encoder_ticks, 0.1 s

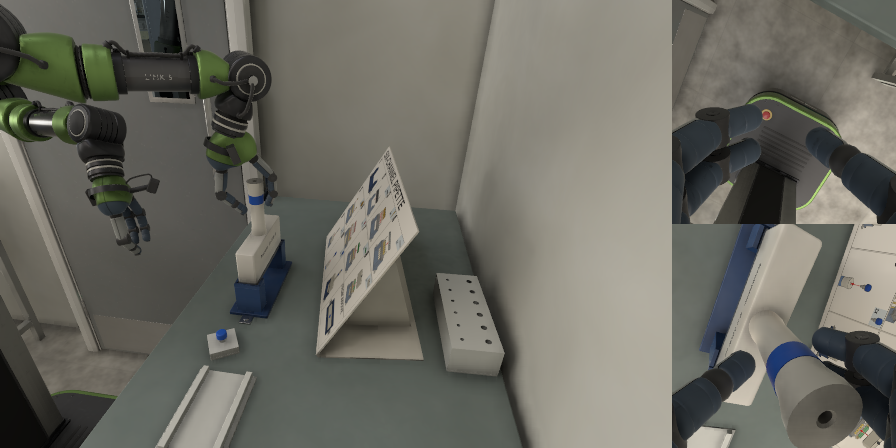R joints -35 50 37 3 -110 6, 609 155 212, 25 14 -96, 84 47 28, 35, tips 0 -26 146, 12 25 147, -12 25 147. L joints -18 -21 116 24 -67 122, 365 110 120, 11 12 -99, 37 -93 -8, 26, tips 0 22 145, 12 -21 147, -12 -21 147. Torso joints 826. Base. Camera 862 -497 533, -12 87 -47, 99 14 2
1646,2613,2473,2078,795,2121,35,0,-26,146,12,25,147,-12,25,147,1847,1807,3369,2323,1283,3439,26,0,22,145,12,-21,147,-12,-21,147,826,0,0,2048

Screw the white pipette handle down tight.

1643,2618,2462,1911,828,1699,34,0,-26,146,12,26,147,-12,25,147,1847,1807,3369,2323,1283,3439,26,0,22,145,12,-21,147,-12,-22,147,826,0,0,2048
